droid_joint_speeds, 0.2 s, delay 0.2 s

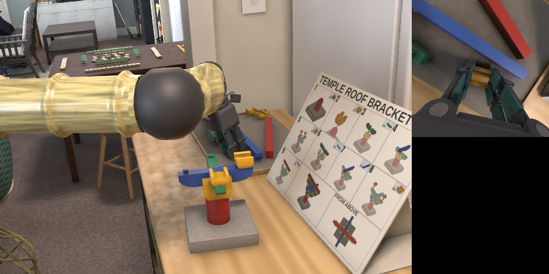R joints 92 34 78 105 74 70 60, 775 -29 35, 28 8 -96, 26 -97 -1, 33. Torso joints 646. Camera 401 -1163 560, 23 90 -38, 96 -28 -7

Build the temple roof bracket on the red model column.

[0.20, 0.14, 0.06, 0.14, 0.19, 0.12, -0.02, 0.77, 0.000]
